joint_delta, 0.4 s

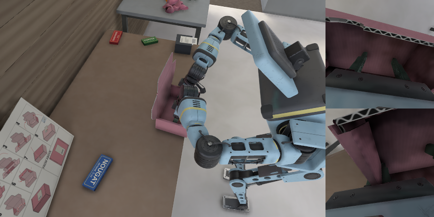R joints 139 27 -115 105 -100 68 -93, 553 -119 801, 30 -4 -95, 12 99 0, 11. L joints 119 20 -90 94 -104 85 -112, 549 43 796, 18 -2 -98, 12 99 0, 70. Torso joints 301. Base. Camera 525 801 1762, 8 -64 -77, -98 -20 6

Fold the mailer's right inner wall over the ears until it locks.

R509499507516495506518522 L498499498498497497500501 B500500500
